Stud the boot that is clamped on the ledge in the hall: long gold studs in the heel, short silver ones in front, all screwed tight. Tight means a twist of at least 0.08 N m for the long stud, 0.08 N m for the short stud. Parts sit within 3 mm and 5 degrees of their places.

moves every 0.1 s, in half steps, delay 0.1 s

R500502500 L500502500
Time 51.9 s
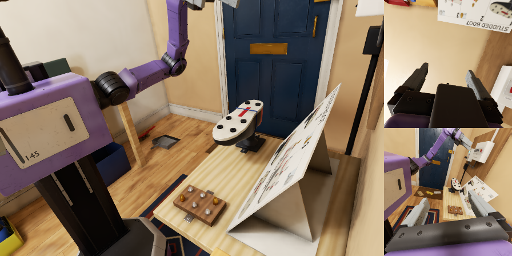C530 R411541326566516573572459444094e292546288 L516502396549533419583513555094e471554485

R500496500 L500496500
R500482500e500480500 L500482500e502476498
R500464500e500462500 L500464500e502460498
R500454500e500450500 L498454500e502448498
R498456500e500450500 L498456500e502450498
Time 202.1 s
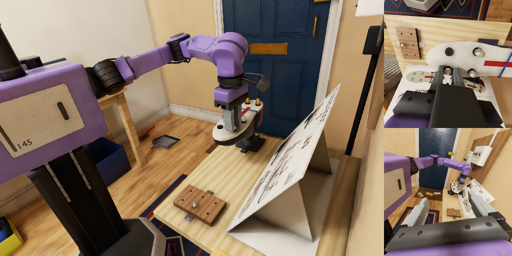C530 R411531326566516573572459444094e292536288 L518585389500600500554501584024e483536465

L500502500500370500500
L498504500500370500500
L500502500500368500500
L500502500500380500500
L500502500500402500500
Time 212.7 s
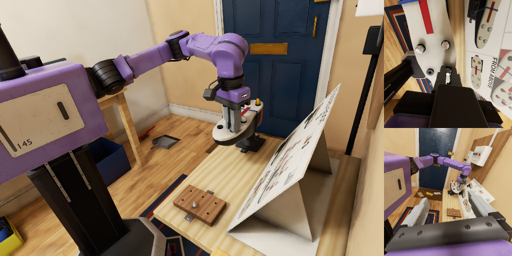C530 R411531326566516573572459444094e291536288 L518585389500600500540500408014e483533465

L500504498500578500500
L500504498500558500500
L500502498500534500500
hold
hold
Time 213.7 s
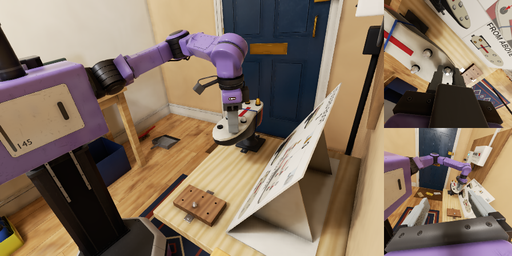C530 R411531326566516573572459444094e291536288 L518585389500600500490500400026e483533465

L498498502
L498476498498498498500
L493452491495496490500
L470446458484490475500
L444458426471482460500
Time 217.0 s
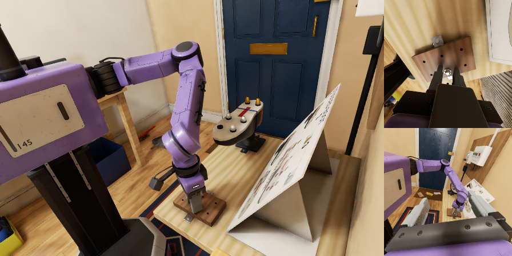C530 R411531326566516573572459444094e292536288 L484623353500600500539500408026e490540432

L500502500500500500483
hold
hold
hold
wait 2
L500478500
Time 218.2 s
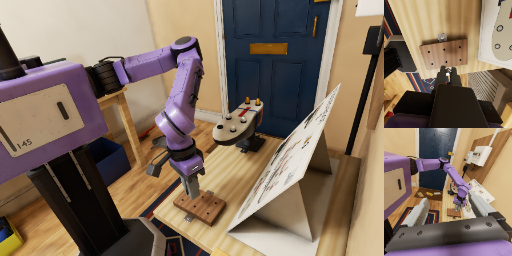C530 R411531326566515573572459444094e291536288 L484607353506599492568490428014e489536439

L508430497461386495500
L510434499458384499500
L512440505456386506500
L513444509455386512500
L515446513455386516500
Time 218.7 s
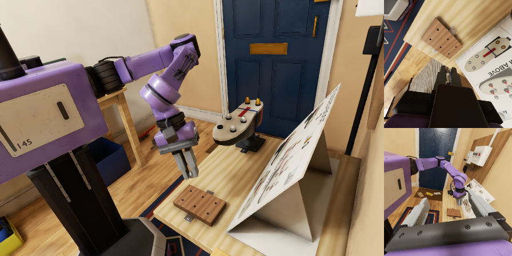C530 R411531326566515573572459444094e291536288 L486592353522594473597481514014e488536451

L518448519455386520500e492512543
L520454524456388526500e489512541
L520460528458388532500e491514535
L523464532463388535500
L523468538465388537500
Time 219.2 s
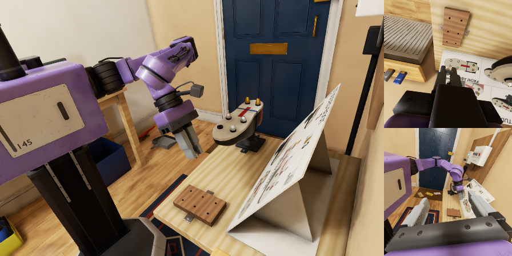C530 R411531326566516573572459444094e291536288 L491581359532589466549515586014e485539460

L526474542465388537500
L528480544467388537500
L528486548471388541500
L528490550477386542500
L526494552484386544500
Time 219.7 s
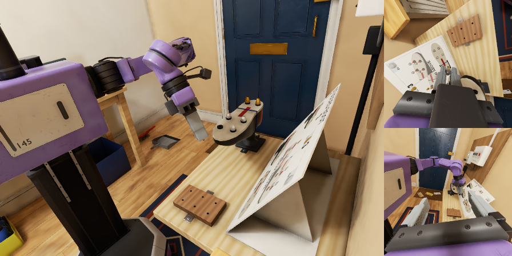C530 R411531326566516573572459444094e291536288 L497576369532591473459539582014e483540467

L527498554488386543500
L527502556492386543500
L527504558494384543500
L527506562499384540500
L529506564503384538500
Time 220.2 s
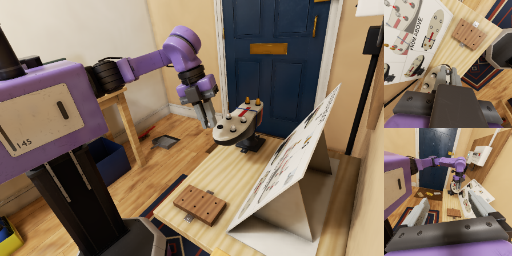C530 R411531326566516573572459444094e291536288 L503575382517598489402518510014e481540469

L529506564507390534500
L529504560508402527500
L524504550507428517500
L519504537505454512500
L512504521502476506500
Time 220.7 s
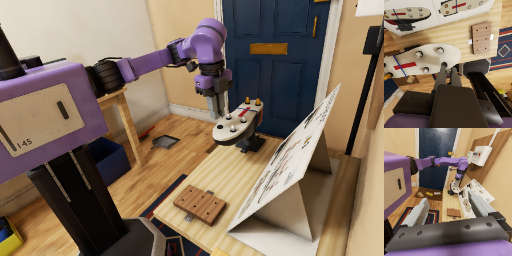C530 R411531326566516573572459444094e291536288 L508576395501600499416500446014e480541472

hold
hold
hold
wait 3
L498518500
L498534500500500498500
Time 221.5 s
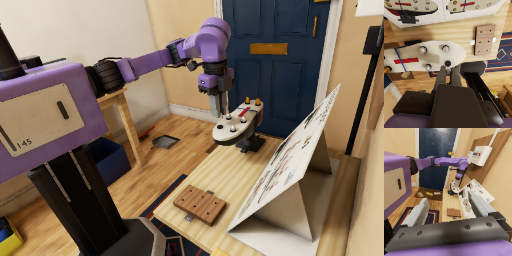C530 R411531326566516573572459444094e291536288 L509576396500600500419500442014e480541472

L498542502
L500540502
L500530502
L500520500
hold
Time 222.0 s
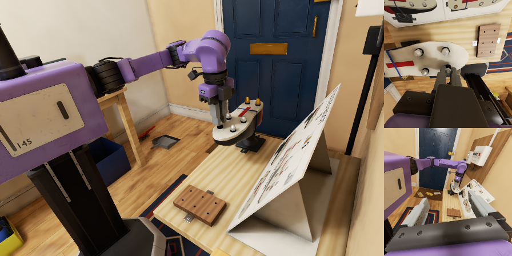C530 R411531326566516573572459444094e291536288 L509584396500600500419500442014e479543474

L500508500500504500500
L500504500500528500500
L500504500500556500500
L500504500500590500500
L500504500500612500500
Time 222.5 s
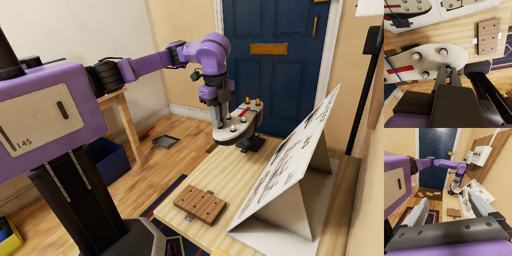C530 R411531326566516573572459444094e291536288 L509584396500600500408500461014e479543474

L500504500500626500500e502504500
L500506500500632500500
L500506500500632500500
L500506500500632500500
L500506500500632500500
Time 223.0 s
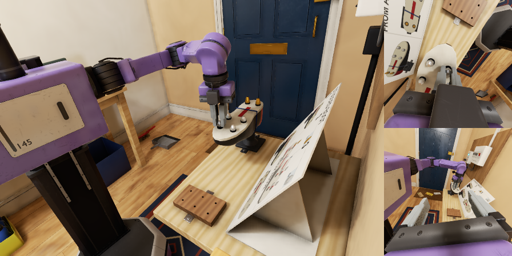C530 R411531326566515573572459444094e291536288 L509584396500600500417500556014e479543474

L500506500500632500500
L500506500500632500500
L500506500500632500500
L500506500500632500500
L500506500500632500500
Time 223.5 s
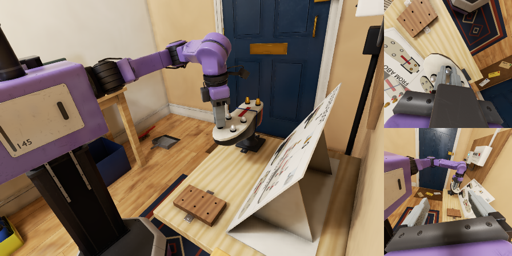C530 R411531326566515573572459444094e291536288 L509585396500600500507500600014e479543474

L500506500500632500500
L500506500500634500500
L500506500500634500500
L500506500500632500500
L500506500500632500500
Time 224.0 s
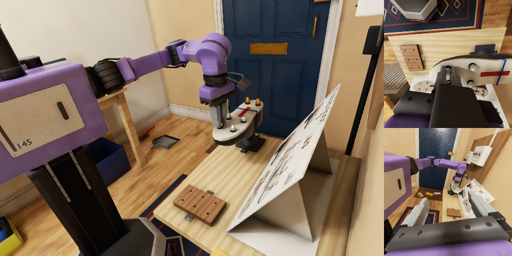C530 R411531326566515573572459444094e291536288 L509585396500600500590500544014e479542474

L500506500500632500500
L500506500500632502500e502504500
L500506500500632502500
L500506500500632500500
L500506500500632500500
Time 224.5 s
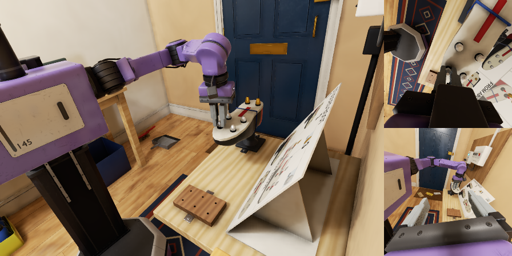C530 R411531326566515573572459444094e291536288 L509585396500600500583500445014e479542474

L500506500500632500500
L500506500500630500500
L500506500500620500500
L500506500502602500500
L500506500502564500500
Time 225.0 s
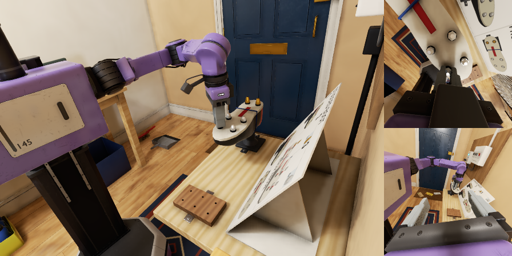C530 R411531326566515573572459444094e291536288 L509585396500600500499500400014e479542474

L500504500500530500500
hold
hold
hold
L500504500500500500510
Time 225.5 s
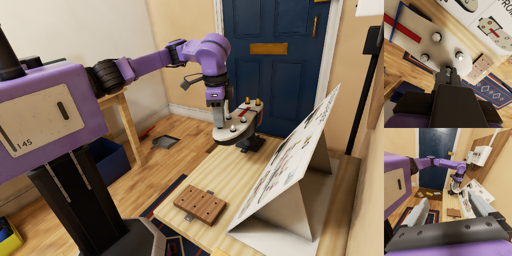C530 R411531326566516573572459444094e291536288 L509585396501600500478500402014e479542474

hold
L500504500
hold
L500502500500484500500
L500502500500460500500
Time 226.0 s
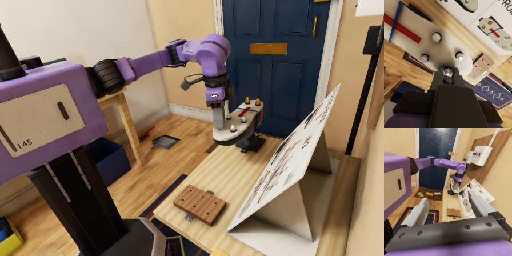C530 R411531326566516573572459444094e291536288 L509585396501600500478500402024e479542474

L500502500500428500500
L500502500500398500500
L500500500500378500500
L500500500500370500500
L500502500500368500500
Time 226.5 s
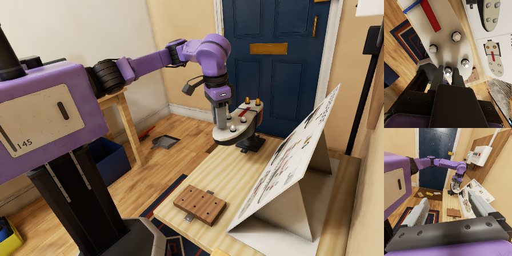C530 R411531326566516573572459444094e291536288 L509585396500600501546500411024e479541474

L500502500500368500500
L500502500500368500500
L498500500498370500500
L498502500498370500500
L498502500500368500500
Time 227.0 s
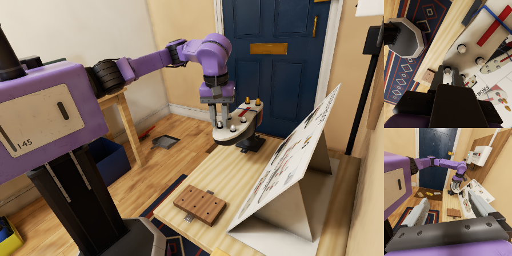C530 R411531326566516573572459444094e291536288 L509585396499600500600501494024e479542474

L500502498500368500500e504506498
L500502498500368500500
L500504500500368500500
L500502500500368500500
L500502500500368500500
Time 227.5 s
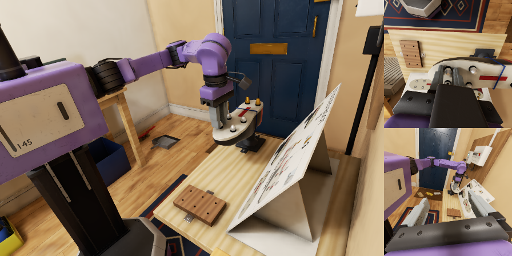C530 R411531326566516573572459444094e291536288 L509585396499600500556501583024e479543474

L500502500500370500500
L500502500500370500500
L500502500500368500500
L500502500500380500500
L500502500500402500500
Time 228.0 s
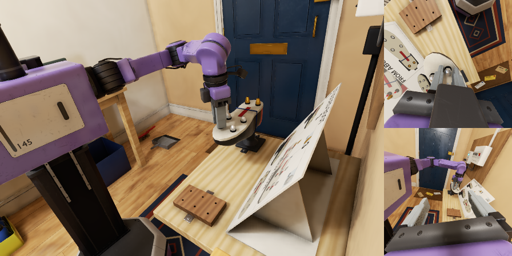C530 R411531326566516573572459444094e291536288 L509585396500600499457501590024e479543474

L500502500500434500500
hold
hold
L500502500500498502500
L500502500500500502486
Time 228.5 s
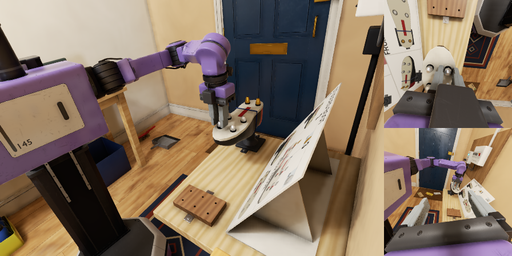C530 R411531326566516573572459444094e291536288 L509585396501600499426501568024e479543474

hold
hold
hold
L500504500500514500500
L500504500500540500500
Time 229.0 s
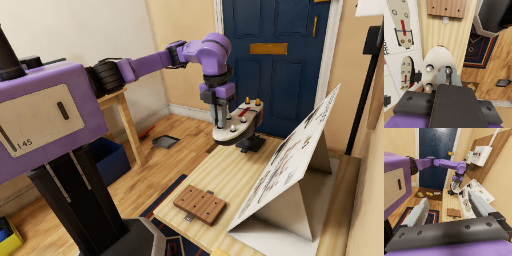C530 R411531326566516573572459444094e292536288 L509585396500600499428500569014e479543474

L500504500500572498500
L500504500500602498500
L500504500500620500500
L500504500500630500500
L500504500500632500500
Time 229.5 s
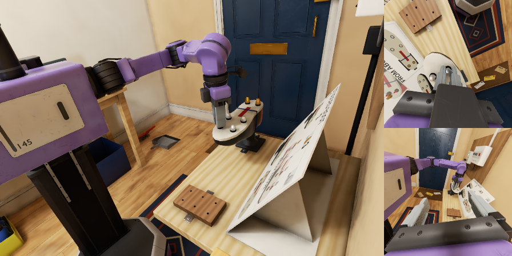C530 R411531326566516573572459444094e291536288 L509585396500600500496500600014e479542474

L500504500500632500500
L500504500500632500500
L500504500500632500500e504504498
L500504500500632500500
L500504500500630500500
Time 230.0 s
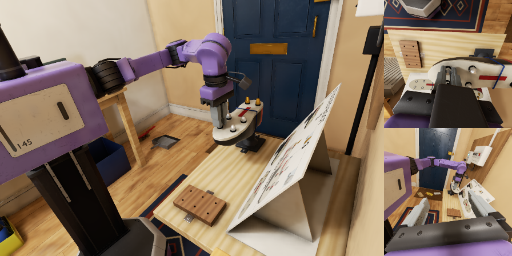C530 R411531326566516573572459444094e291536288 L509585396500600500585500553014e479543473

L500504500500630500500
L500504500500632500500
L500504500500632500500
L500504500500632500500
L500504500500632502500
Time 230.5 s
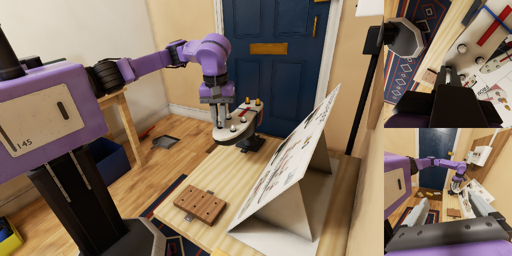C530 R411531326566516573572459444094e291536288 L509585396500600500589500454014e479542474

L500504500500632502500
L500504500500632500500
L500504500500632500500
L500504500500618500500
L500504500500596500500
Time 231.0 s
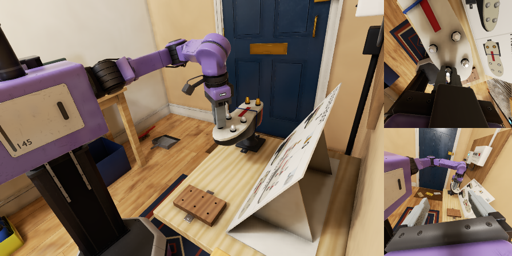C530 R411531326566515573572459444094e291536288 L509585396500600500508500400014e479541474

L500504500500566500510
L500504500500534500500
L500502500500512500500
hold
L500500500500486500500
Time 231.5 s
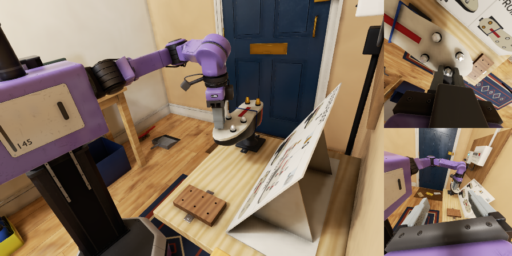C530 R411531326566516573572459444094e291536288 L509585396500600500478500402024e479541474

L500502500500460500500
L500502500500428500500
L500502500500398500500
L500502500500378500500
L500502500500370500500
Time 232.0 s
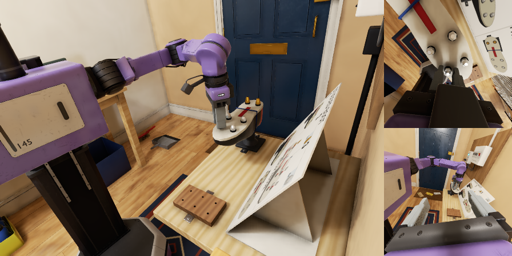C530 R411531326566516573572459444094e291536288 L509585396500600501536500407024e479541474

L500502500500368500500
L500502500500368500500
L498502500500368500500e502506500
L498504500500368500500
L500504500500368500500
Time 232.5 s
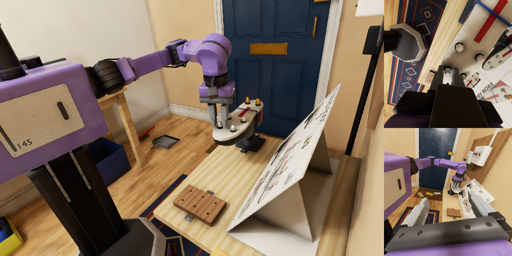C530 R411531326566516573572459444094e291536288 L509585396499600501599501484024e479542473

L500502500500368500500
L500502498500370500500
L500502500500370500500
L500502500500368498500
L500502500500368498500
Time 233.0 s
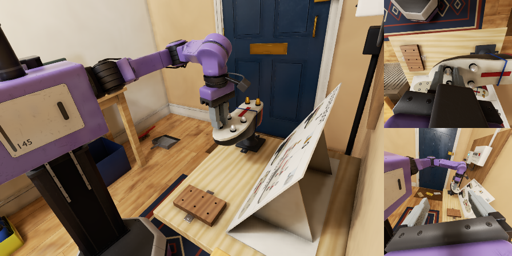C530 R411531326566516573572459444094e291536288 L509585396499600500564501577024e479542474

L500502500500368500500
L500502500500368500500
L500502500500368500500
L500502498500368500500
L500502500500382500500
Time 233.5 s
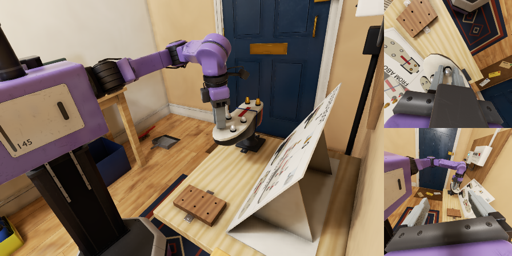C530 R411531326566516573572459444094e291536288 L509585396500600500466500594024e479543474

L500502500500404500500
L500502500500434500500
L500502500500466500500
hold
hold
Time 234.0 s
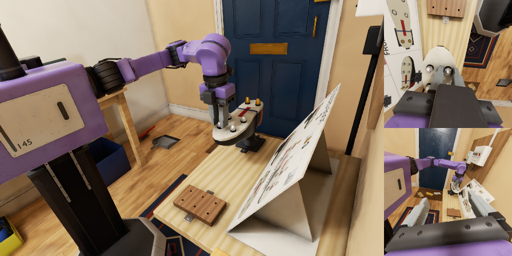C530 R411531326566516573572459444094e291536288 L509585396500600500426501568024e479543474

L498502500500500500486
hold
L500502500
hold
L500502500500500500496
L500502500500500500505
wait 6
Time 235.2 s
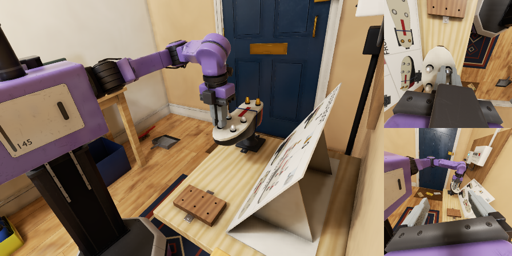C530 R411531326566516573572459444094e291536288 L509585396500600499426501567014e479543474

hold
L500502500500526500500
L500502500500556500500
L500502500500592500500
L500502500500614500500e502502500
L500502500500626500500
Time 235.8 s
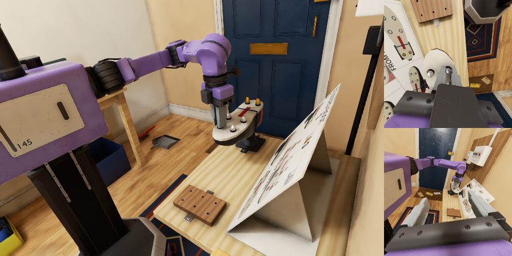C530 R411531326566516573572459444094e291536288 L509585396500600500467500594014e479543474

L500502500500630500500
L500502500500632500500
L500502500500632500500
L500502500500632500500
L500502500500632500500
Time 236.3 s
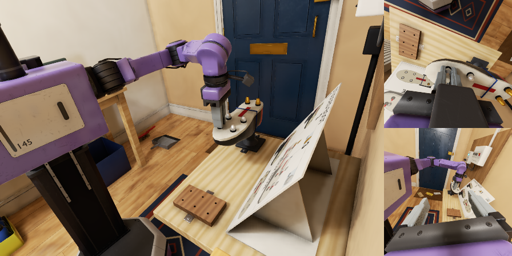C530 R411531326566516573572459444094e291536288 L509585396499600500564500577014e479542474

L500504500500632500500
L500504500500632500500
L500504500500632500500
L500504500500632500500
L500504500500632500500
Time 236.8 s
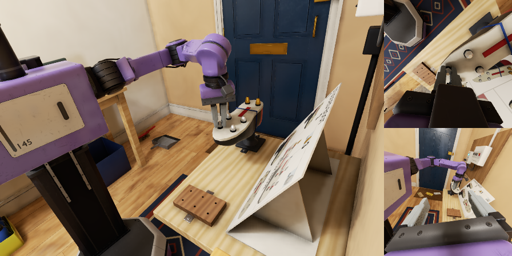C530 R411531326566516573572459444094e291536288 L509585396500600501599500484014e479542474

L500504500500630502500e502504500
L500504500500630502500
L500504500500632502500
L500504500500632500500
L500504500500628500500
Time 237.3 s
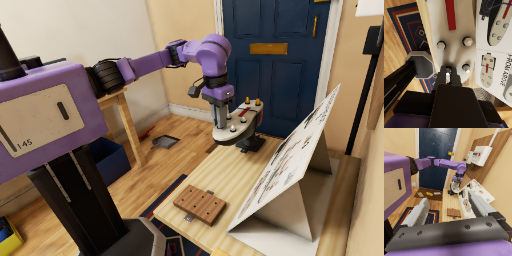C530 R411531326566515573572459444094e291536288 L509585396500600501536500407014e479542474

L500504500500608500500
L500502500500584500510
L500502500500548500500
L500502500500522500500
hold
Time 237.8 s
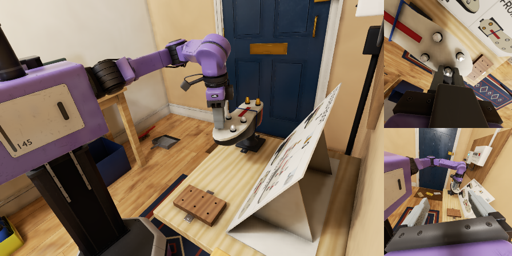C530 R411531326566516573572459444094e292536288 L509585396501600500478500402024e479542474

L498502500500492500500
L498502500500452500500
L500502500500410500500
L500502500500380500500
L500502500500370500500
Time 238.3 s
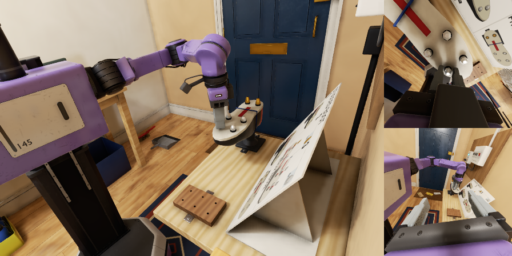C530 R411531326566516573572459444094e292536288 L509585396500600500523500403024e479542474

L500502500500366500500
L500502500500366500500
L500502500500368500500
L500502500500368500500
L500502498500368500500
